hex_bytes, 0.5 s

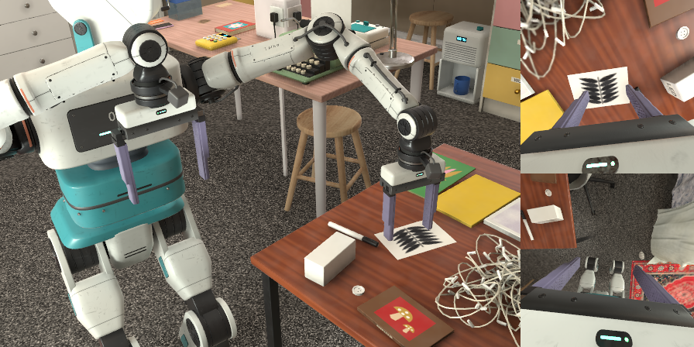R -201 519 865, 0 100 0, -86 0 -51, 128. L 279 750 999, 0 100 0, -94 0 -34, 88. Camera 1524, -3 51 86, 100 7 0

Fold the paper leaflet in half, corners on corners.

80080080080080080000080E7FD91A800800800500
